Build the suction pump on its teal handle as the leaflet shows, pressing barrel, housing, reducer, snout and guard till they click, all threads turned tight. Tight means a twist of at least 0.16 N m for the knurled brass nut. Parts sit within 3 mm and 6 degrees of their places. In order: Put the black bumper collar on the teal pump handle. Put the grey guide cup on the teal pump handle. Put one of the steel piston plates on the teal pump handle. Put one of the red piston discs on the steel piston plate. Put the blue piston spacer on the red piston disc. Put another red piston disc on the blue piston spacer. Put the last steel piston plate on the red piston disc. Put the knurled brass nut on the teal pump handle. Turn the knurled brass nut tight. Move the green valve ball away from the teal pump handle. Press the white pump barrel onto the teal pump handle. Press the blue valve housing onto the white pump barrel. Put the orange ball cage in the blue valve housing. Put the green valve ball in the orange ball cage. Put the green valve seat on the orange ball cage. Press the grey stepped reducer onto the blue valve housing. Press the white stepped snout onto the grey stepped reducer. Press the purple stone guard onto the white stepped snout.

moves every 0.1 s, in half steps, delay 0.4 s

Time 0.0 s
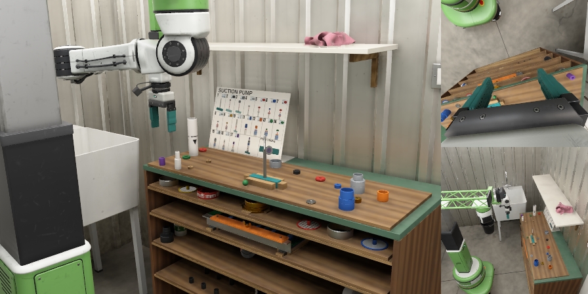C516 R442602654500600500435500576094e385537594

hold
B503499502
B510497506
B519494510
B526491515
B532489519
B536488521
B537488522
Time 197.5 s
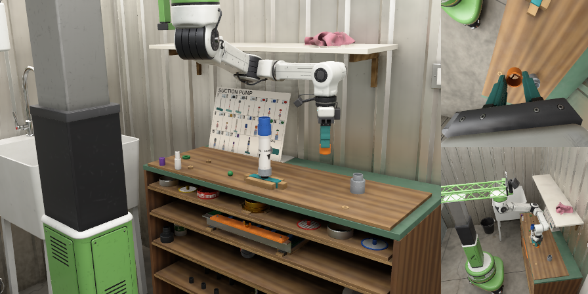C516 R575611622500600500516500599034e519553680

R442422561e420448531
R440426565e412422528
R435434569501504503500e398426525
R431446573499506502500e387472512
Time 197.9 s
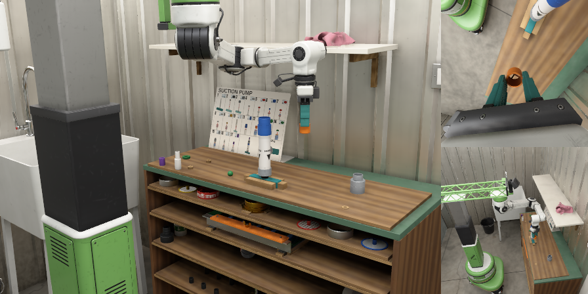C516 R560594631501600500513500599034e504545689

R432466571499506502500e392518500
R435490566
R444514558502502501500
R455530546e422508488
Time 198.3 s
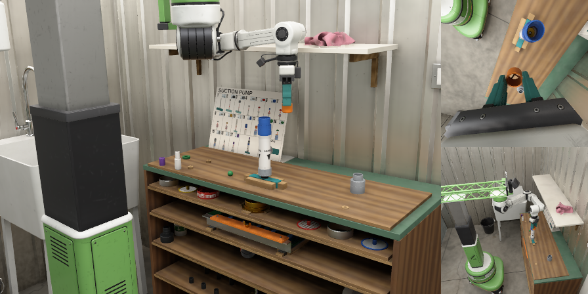C516 R547580645500600500515500599034e485532695

R472538530e446506490
R484536516e469498494
R494528506e485494498
Re493494501
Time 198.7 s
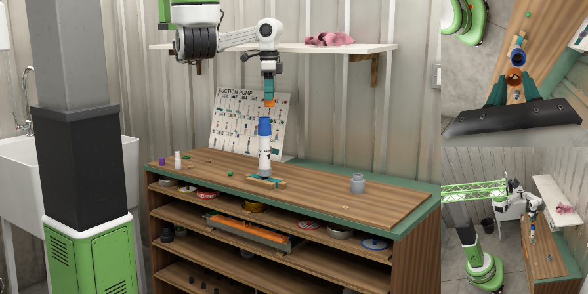C516 R534579658500600499517501599034e463535694

R500502500
hold
hold
R500504500
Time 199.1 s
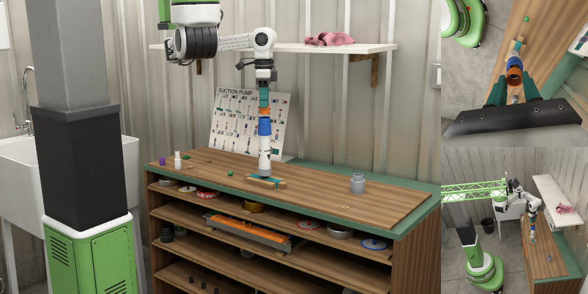C516 R531586661500600500517500599034e456535692

R501510498
R501518498
R500524500
R500528500
R500530500
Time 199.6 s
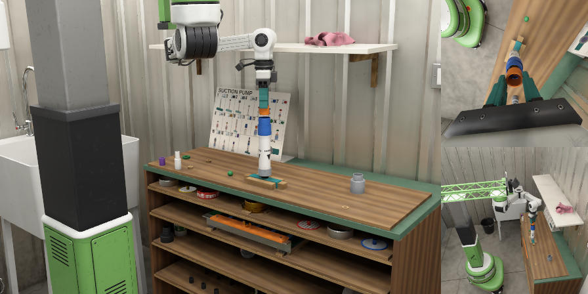C516 R531587661500600500517500599034e455535692

R500526500
R500520500
hold
hold
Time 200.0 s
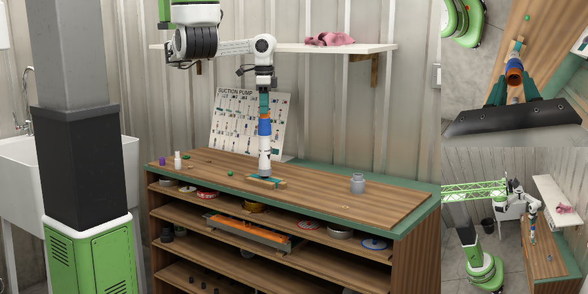C516 R531592661500600500517500599034e455538692

R498500499
hold
hold
R500500500500500500515
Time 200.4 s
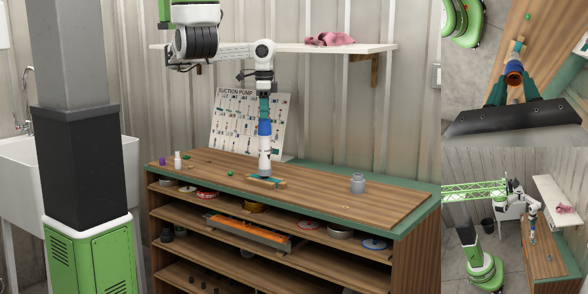C516 R531595661500600500517500599034e455541691

hold
hold
hold
hold
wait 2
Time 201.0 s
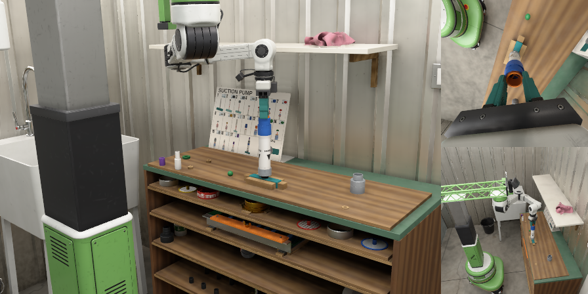C516 R531595661500600500517500599034e455541691

hold
R494482503
R485464510
R466462524e456468493
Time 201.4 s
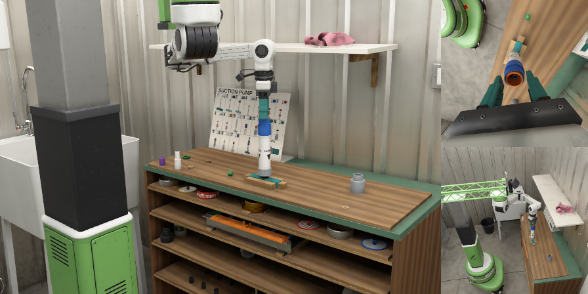C516 R531595661500600500517500599049e455541691

R446472538500502500500
R431496548
R427520551
R434552547
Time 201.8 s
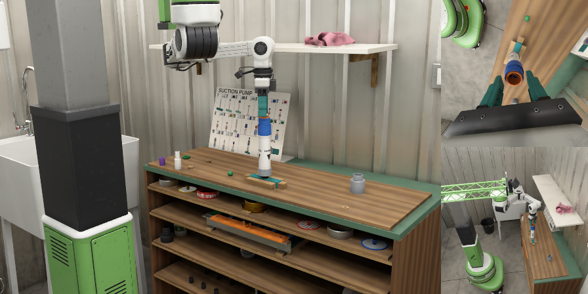C516 R530592662500600500517500599049e453539691

R443574543
R455588539e453536462
R462594534e464538466
R467598530e472542468
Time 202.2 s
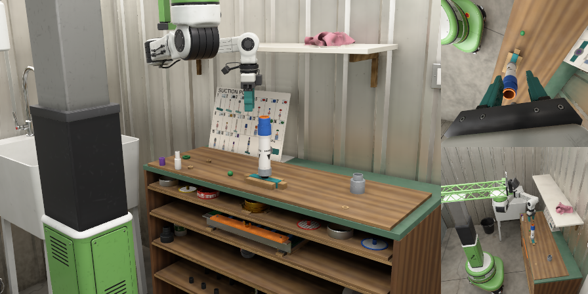C516 R517591671500600500518500598049e436537685

R471600527e480544470
R477600524e491544476
R483600518
R488594514
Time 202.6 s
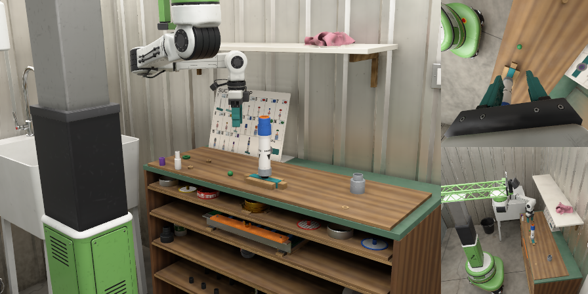C516 R507608679500600500518500598049e424545676

R489584512
R491570508
R494560506
R498548503
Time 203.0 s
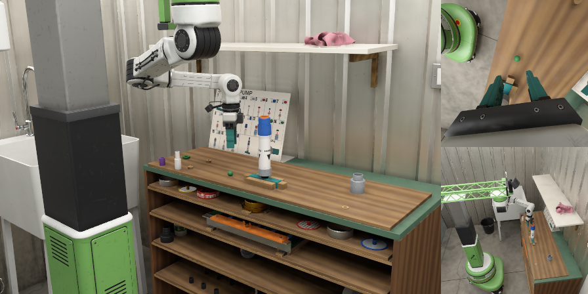C516 R502630684500600499518501598049e422555671

R499536502
R499518502
R500506500
hold
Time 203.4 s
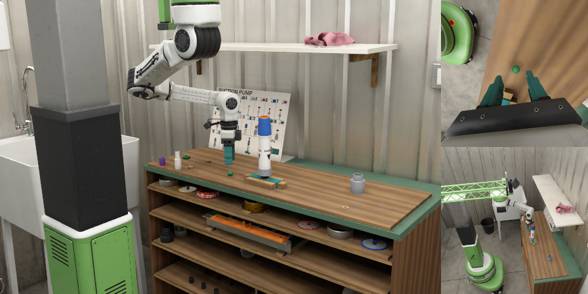C516 R500645686500600500518500598049e423562668

hold
hold
R499510502500500500489
R501522503
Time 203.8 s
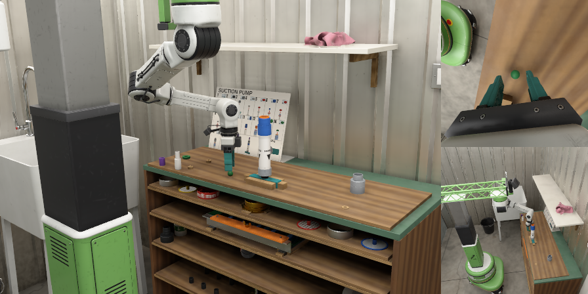C516 R500650687500600500518500598049e424565667

R502528501
R500526500
R500516500
hold
R500500500
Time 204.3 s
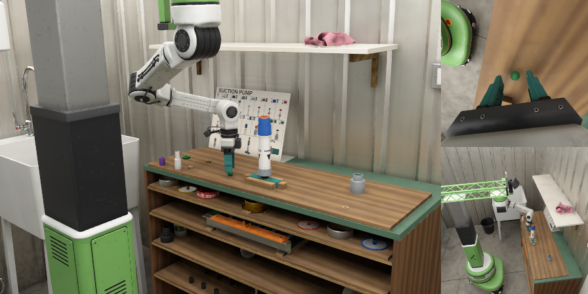C516 R500653687500600500518500598047e425566667

R500500500
hold
hold
hold
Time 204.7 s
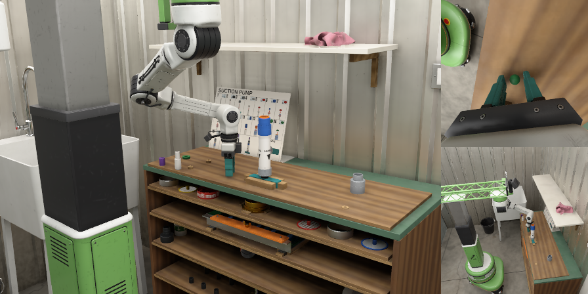C516 R500656687500600500518500598038e426568667

R500498500500500500462
hold
hold
R500500500
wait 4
R500484500
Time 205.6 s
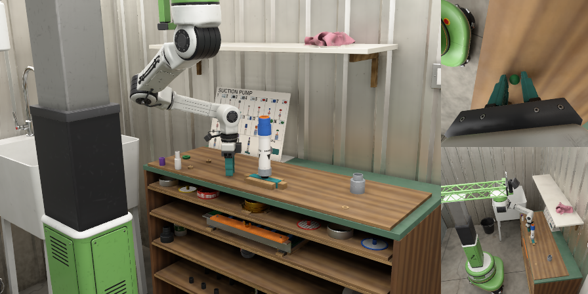C516 R500656687500600500518500598025e426568667

R501458498
R505428496
R510408490
R518398485e498452524
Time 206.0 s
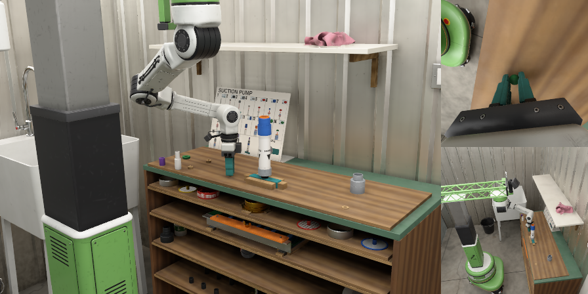C516 R500656687500600500518500598020e426568667

R525396480e505452528
R530396476e511456529
R531398474e515460530
R531398474e522460531
